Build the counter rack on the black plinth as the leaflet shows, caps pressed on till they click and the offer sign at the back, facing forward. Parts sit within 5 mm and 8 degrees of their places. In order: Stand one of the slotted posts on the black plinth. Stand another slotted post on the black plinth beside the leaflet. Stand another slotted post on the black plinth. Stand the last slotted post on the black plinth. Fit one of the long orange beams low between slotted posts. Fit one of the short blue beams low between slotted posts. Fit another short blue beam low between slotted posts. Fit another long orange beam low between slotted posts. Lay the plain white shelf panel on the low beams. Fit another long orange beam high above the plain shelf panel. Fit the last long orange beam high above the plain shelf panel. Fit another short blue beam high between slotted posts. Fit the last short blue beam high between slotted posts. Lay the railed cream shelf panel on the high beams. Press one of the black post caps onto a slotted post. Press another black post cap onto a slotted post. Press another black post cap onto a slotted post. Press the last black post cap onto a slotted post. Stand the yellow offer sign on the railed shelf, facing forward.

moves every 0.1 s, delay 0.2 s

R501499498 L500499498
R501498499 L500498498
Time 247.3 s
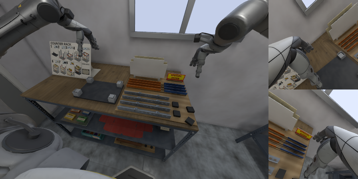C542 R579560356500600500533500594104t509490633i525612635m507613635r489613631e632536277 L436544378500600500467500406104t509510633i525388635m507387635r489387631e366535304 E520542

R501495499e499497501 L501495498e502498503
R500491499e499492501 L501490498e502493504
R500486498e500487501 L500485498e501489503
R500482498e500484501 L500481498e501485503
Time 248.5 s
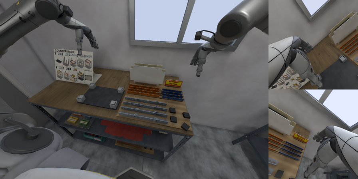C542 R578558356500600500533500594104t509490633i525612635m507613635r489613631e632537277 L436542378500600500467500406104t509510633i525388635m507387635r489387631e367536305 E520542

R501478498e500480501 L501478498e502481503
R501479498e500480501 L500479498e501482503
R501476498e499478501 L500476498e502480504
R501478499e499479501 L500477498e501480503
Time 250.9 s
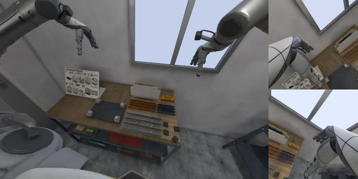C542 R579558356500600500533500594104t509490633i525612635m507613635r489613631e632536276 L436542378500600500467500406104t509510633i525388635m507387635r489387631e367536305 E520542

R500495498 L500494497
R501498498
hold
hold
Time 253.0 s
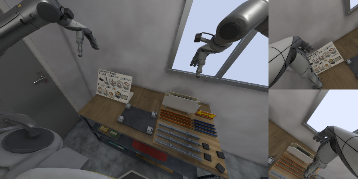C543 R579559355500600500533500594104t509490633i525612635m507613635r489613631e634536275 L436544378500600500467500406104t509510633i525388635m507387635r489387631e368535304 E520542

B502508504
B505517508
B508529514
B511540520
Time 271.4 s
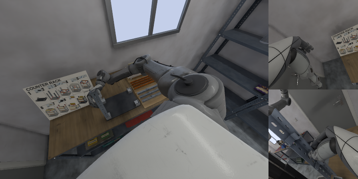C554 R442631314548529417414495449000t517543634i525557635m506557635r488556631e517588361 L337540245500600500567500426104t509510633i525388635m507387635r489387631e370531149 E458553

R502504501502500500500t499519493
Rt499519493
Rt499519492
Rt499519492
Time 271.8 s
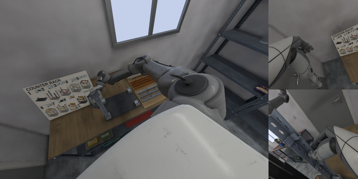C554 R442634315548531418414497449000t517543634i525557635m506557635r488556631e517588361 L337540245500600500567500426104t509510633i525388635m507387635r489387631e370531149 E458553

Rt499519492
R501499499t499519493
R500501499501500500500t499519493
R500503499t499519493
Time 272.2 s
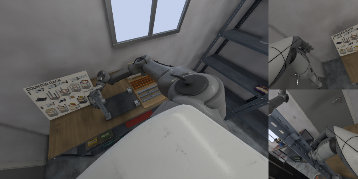C554 R442634315548531418414498449000t517543634i525557635m506557635r488556631e517588361 L337540245500600500567500426104t509510633i525388635m507387635r489387631e370531149 E458553

R501504499t499519493
R502505499t499519493
R502505499t499519492
R502504500t499519492
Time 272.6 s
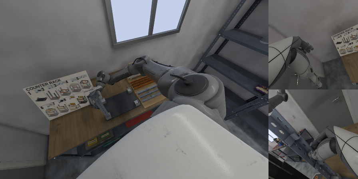C554 R442636314548532418414498449000t517543634i525557635m506557635r488556631e516589361 L337540245500600500567500426104t509510633i525388635m507387635r489387631e370531149 E458553

Rt499519492
Rt499519493
Rt499519493
Rt499519493
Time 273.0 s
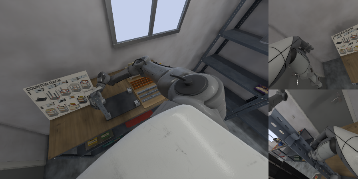C554 R442638314548532418414498449000t517543634i525557635m506557635r488556631e516590360 L337540245500600500567500426104t509510633i525388635m507387635r489387631e370531149 E458553

R501503500t499519492
R501510500t499519492
R502516499t498519492
R502517500t498519492i498490495
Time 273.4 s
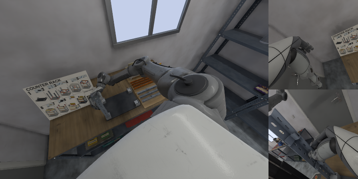C554 R441639315548532418414498449000t517543634i525557635m506557635r488556631e516590360 L337540245500600500567500426104t509510633i525388635m507387635r489387631e370531149 E458553

R502513499t499510497i499495498m500499500r500499499
R502506500t500501500i500500501m500500501r500500501
R502502500t500499500i500501500m500501500r500501500
hold
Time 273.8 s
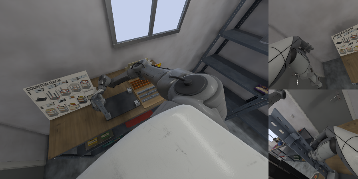C554 R442645314548532418414498449000t517542634i525557634m506557635r488556631e514594357 L337540245500600500567500426104t509510633i525388635m507387635r489387631e370531149 E458553

Rt500500499i500501499m500501499r500501499
Rt500499500i500501500m500502500r500502500
Rt499496500i500505500m500505500r500505500
Rt499493500i500508500m500508500r500510500
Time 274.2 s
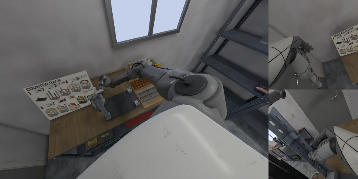C554 R442646315548532418414498449002t517540634i525559635m506559635r488557631e514594357 L337540245500600500567500426104t509510633i525388635m507387635r489387631e370531149 E458553

hold
Rt500497500i500504501
hold
hold
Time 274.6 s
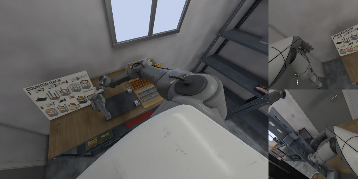C554 R442646315548532418414498449016t516534634i525567635m506566635r488567631e514594357 L337540245500600500567500426104t509510633i525388635m507387635r489387631e370531149 E458553

R499499504
R495499512
R492497518
R491493521500500501500
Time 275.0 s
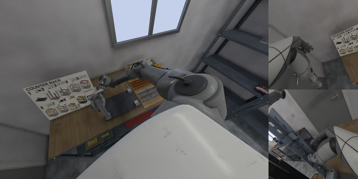C554 R441645316548532418414498449017t516534634i525567636m506567635r488568631e513594357 L337540245500600500567500426104t509510633i525388635m507387635r489387631e370531149 E458553

R497490520501499502500
R506490518502497504500
R519493518502495507500
R532497519503493510500
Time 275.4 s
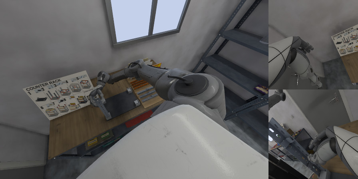C554 R438643324548533419415497448017t516534634i525567636m506567635r488568631e508593356 L337540245500600500567500426104t509510633i525388635m507387635r489387631e370531149 E458553

R541502519504491513500
R544504519505489515500
R544505517505489516500
R543506515505489516500
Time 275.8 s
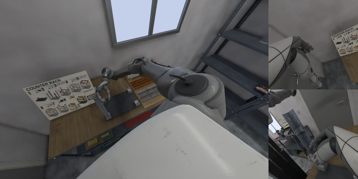C554 R451643332550545426422487439017t516534634i525567636m506567635r488568631e515590360 L337540245500600500567500426104t509510633i525388635m507387635r489387631e370531149 E458553

R542507514504488515500
R541507513504488515500
R540506512505488516500
R540506512505489516500
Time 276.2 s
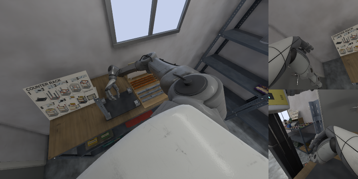C554 R467647339549561437437476427017t516534634i525567636m506567635r488568631e526586364 L337540245500600500567500426104t509510633i525388635m507387635r489387631e370531149 E458553

R539507512505489515500
R538508511505488515500
R538507511505488516500
R538507510504489516500
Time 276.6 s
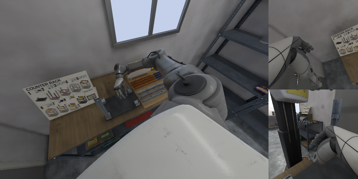C554 R483650345543575450455469416017t516534634i525567636m506567635r488568631e537582366 L337540245500600500567500426104t509510633i525388635m507387635r489387631e369531149 E458553

R538507510504489515500
R538507510505488515500
R538508511505489515500
R538508511505489516500
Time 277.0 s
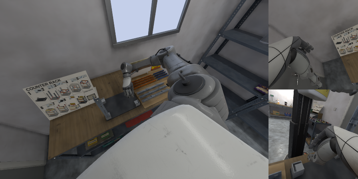C554 R497654350531587461477467408017t516534634i525567636m506567635r488568631e550578367 L337540245500600500567500426104t509510633i525388635m507387635r489387631e369531149 E458553

R539508510505489516500e528487497
R539508510505489515500
R539509511505489515500
R540509511505489515500
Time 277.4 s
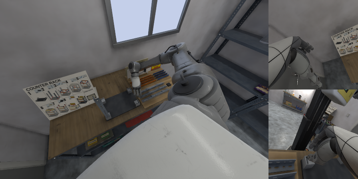C554 R512658355516594471499471404017t516534634i525567636m506567635r488568631e563573366 L337540245500600500567500426104t509510633i525388635m507387635r489387631e369531149 E458553

R541509511504489515500
R543510511505489515500
R545512512505489516500
R546512513505489516500
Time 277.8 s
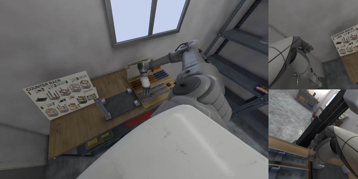C554 R528663360498598478519479404017t516534634i525567636m506567635r488568631e575568363 L337540245500600500567500426104t509510633i525388635m507387635r489387631e369531149 E458553

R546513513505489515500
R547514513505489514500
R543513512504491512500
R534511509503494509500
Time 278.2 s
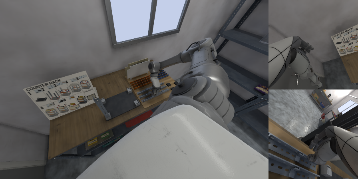C554 R545668366480596483537492408017t516534634i525567636m506567635r488568631e587564357 L337540245500600500567500426104t509510633i525388635m507387635r489387631e369531149 E458553

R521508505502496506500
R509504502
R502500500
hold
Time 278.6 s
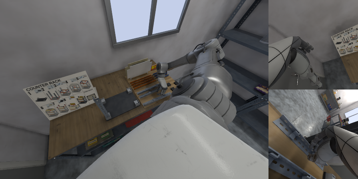C554 R556672370470594484545499411017t516534634i525567636m506567635r488568631e593563354 L337540245500600500567500426104t509510633i525388635m507387635r489387631e368531149 E458553

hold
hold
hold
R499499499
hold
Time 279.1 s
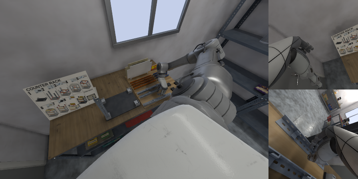C554 R557672370469594484546500411017t516534634i525567636m506567635r488568631e593563354 L337540245500600500567500426104t509510633i525388635m507387635r489387631e369531149 E458553

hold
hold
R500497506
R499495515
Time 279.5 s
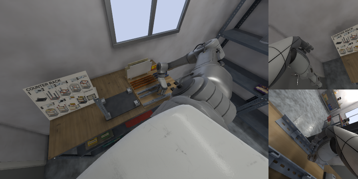C554 R557672370470594484546500411017t516534634i525567636m506567635r488568631e593563354 L337540245500600500567500426104t509510633i525388635m507387635r489387631e369531149 E458553

R498496522
R498499524
R498502522
R498503518501499500500
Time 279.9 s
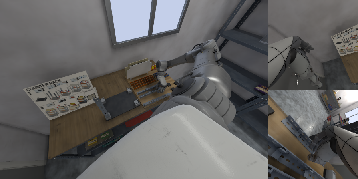C554 R556671375469594484546500411017t516534634i525567636m506567635r488568631e591565355 L337540245500600500567500426104t509510633i525388635m507387635r489387631e369531149 E458553

R499502510
hold
hold
hold
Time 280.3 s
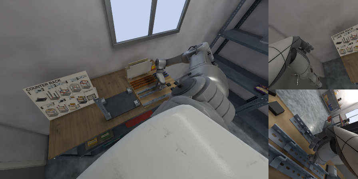C554 R556673383469594484546500411017t516534634i525567636m506567635r488568631e586569357 L337540245500600500567500426104t509510633i525388635m507387635r489387631e369531149 E458553

R496499496
R492498494
R489499493
R490500494
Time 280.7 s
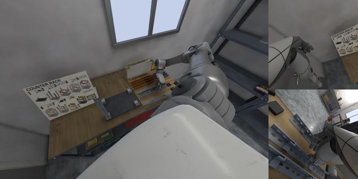C554 R554673382469594485546501411017t516534634i525567636m506567635r488568631e586569357 L337540245500600500567500426104t509510633i525388635m507387635r489387631e369531149 E458553

hold
R499499498500501500500
hold
hold
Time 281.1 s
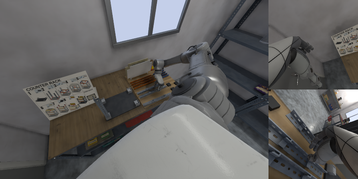C554 R551673381470594485546501411017t516534634i525567636m506567635r488568631e586569357 L337540245500600500567500426104t509510633i525388635m507387635r489387631e369531149 E458553

R500507499
R500515499499499500500
R500521499
R500521499
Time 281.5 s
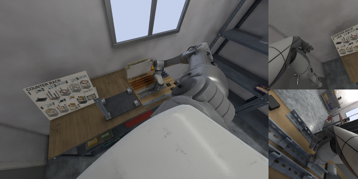C554 R551675381470594485546500411017t516534634i525567636m506567635r488568631e586570357 L337540245500600500567500426104t509510633i525388635m507387635r489387631e369531149 E458553

R500518499
R500513499
hold
R501501499
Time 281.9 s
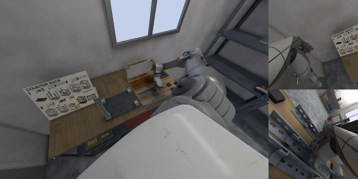C554 R551683381470594483546499411017t516534634i525567636m506567635r488568631e582577357 L337540245500600500567500426104t509510633i525388635m507387635r489387631e369531149 E458553

R500500499t500502500i500498500m500499500r500498500
R500500499t501505500i500495500m500496500r500495500
Rt501505500i500495500
Rt501505500i500494500m500496501r500495500
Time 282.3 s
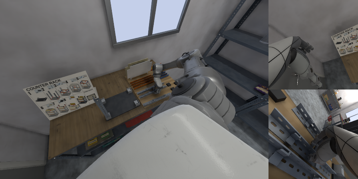C554 R551684381470594484546499411016t516534634i525567636m506566635r488567631e581578357 L337540245500600500567500426104t509510633i525388635m507387635r489387631e369531149 E458553

Rt501505500i500494499m500496500r500495500
Rt501505500i500494500m500495500r500495500
Rt501506500i500494500m500495500r500495500
Rt501506500i500500499m500495500r500499500
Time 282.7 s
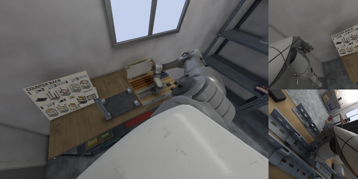C554 R551684381470594484546500411005t517539635i525560636m506561635r488560631e581578357 L337540245500600500567500426104t509510633i525388635m507387635r489387631e369531149 E458553

Rt501505498i499497498m500499499r500498499
Rt501513495i498493497m500498498r500497499
Rt502520492i498488496m500496497r500497499
Rt502520492r500497499
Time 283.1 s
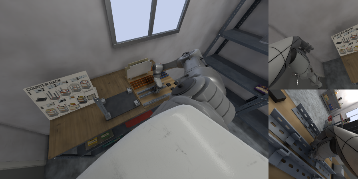C554 R551683381470594484546500411000t517542635i525558635m507558636r488558632e581578357 L337540245500600500567500426104t509510633i525388635m507387635r489387631e369531149 E458553

Rt502520492i497488495m499494497r501496498
Rt502520492
Rt502520492i497488495
R500495499t502520492r500497499
R500488499t502520492m500495498
R500479500t502520492
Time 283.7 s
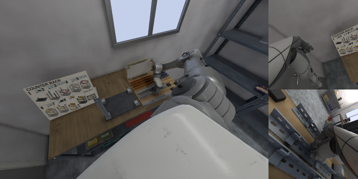C554 R551684381470594484546500411000t517543634i524557635m506558635r489557631e581578357 L337540245500600500567500426104t509510633i525388635m507387635r489387631e369531149 E458553

R501473500t502520492
R501470499t502520492
R501472498t501520492e506479502
R500482499t501520492
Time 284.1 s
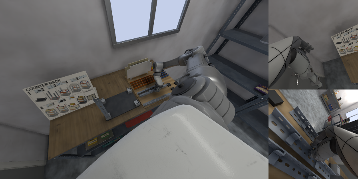C554 R551677381470594484546500411000t517543634i525557636m506557635r489557631e584573357 L337540245500600500567500426104t509510633i525388635m507387635r489387631e369531148 E458553

R500492499t501520492
R500498499t501520492
Rt501520492
R499498498500501500500t501520492
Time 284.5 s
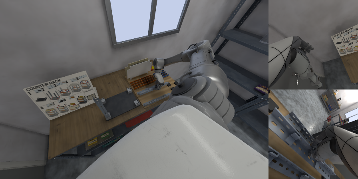C554 R551670381470594484546500411000t517543634i525557636m506557635r489557631e586567358 L337540245500600500567500426104t509510633i525388635m507387635r489387631e369531149 E458553

R492494496498503499500t501520492
R484491494495506497500t501520492
R475489492491509496500t501520492
R469490490489512495500t501520492
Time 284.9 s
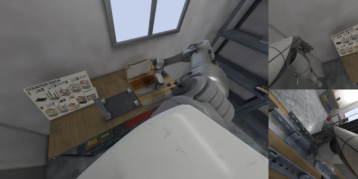C554 R550670380470594483545498411000t517543634i525557636m506557635r489557631e586567357 L337540245500600500567500426104t509510633i525388635m507387635r489387631e369531149 E458553

R466490490488513494500t501520492
R467490489487514494500t501520492
R468490490487514494500t501520492
R470491490487514494500t501520492
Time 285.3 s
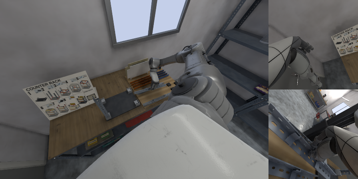C554 R539666377474593474530482406000t517543634i525557636m506557635r489556631e580571360 L337540245500600500567500426104t509510633i525388635m507387635r489387631e369531149 E458553

R471491491487514494500t501520492
R472492491487514494500t501520492
R472492492488514494500t501520492
R473492492488514494500t501520492i498489496
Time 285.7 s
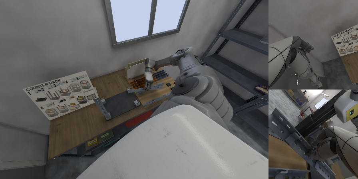C554 R526663372476589462508463408000t517543634i525557636m506557635r489556631e573578361 L337540245500600500567500426104t509510633i525388635m507387635r489387631e369531149 E458553

R474492493487514494500t501520492
R475493492487514494500t501520492
R475493493487514494500t501520492m500496498
R476492493487514494500t501520492
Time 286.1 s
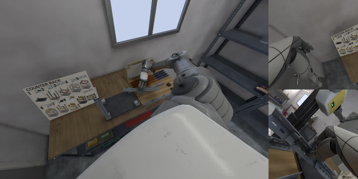C554 R516660369476585452489449415000t517543634i525557636m506557635r489556631e568583361 L337540245500600500567500426104t509510633i525388635m507387635r489387631e369531149 E458553

R476493493487514494500t501521492
R477493493488514494500t501521491
R477492493488514494500t501521491
R477492493488515494500t501521491
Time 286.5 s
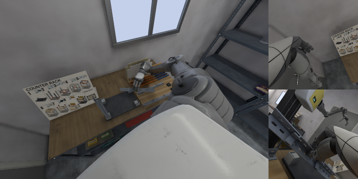C554 R505657367474577442468436430000t517543634i525557636m507557635r489556631e565589359 L337540245500600500567500426104t509510633i525388635m507387635r489387631e369531149 E458553

R478492494487515494500t501521492
R478492494487514494500t501521492
R477492494488514494500t501521492e504503497
R477492493488515494500t501521492e507503497
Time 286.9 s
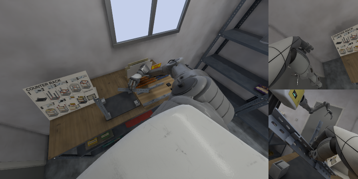C554 R494654364467567434447429454000t517543634i525557636m507557635r489556631e566592358 L337540245500600500567500426104t509510633i525388635m507387635r489387631e369531149 E458553

R478492494487515494500t501521492e508502496
R479491494487515494500t501521492
R478491494488514494500t501521492
R478491494488514494500t501521492
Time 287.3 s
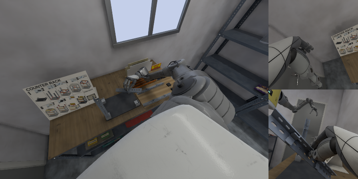C554 R485651362461559430435428475000t517542635i525556636m507557635r489556631e569593356 L337540245500600500567500426104t509510633i525388635m507387635r489387631e369531149 E458553

R478491494487515494500t501521492
R478491494487515494500t501521492
R477490495488515493500t501521492
R477489494488514493500t501521492
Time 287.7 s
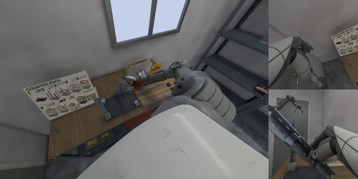C554 R474647359451549428426433506000t517542635i525556636m507557635r489556631e573593354 L337540245500600500567500426104t509510633i525388635m507387635r489387631e369531149 E458553

R477488494488514494500t501521492
R477489495488515494500t501521492
R476488495488515493500t501521492
R476487495488514493500t501521492i498490496
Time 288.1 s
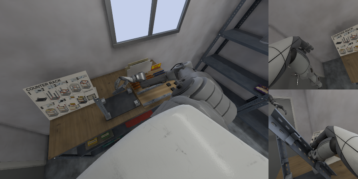C554 R464643358441541430423444532000t517542635i525556636m507557635r489556631e577594352 L337540245500600500567500426104t509510633i525388635m507387635r489387631e369531149 E458553

R475486495487515494500t501521492m500497499
R474486495488515494500t501521492
R473486494488515493500t501521491
R472484495488514493500t501521491
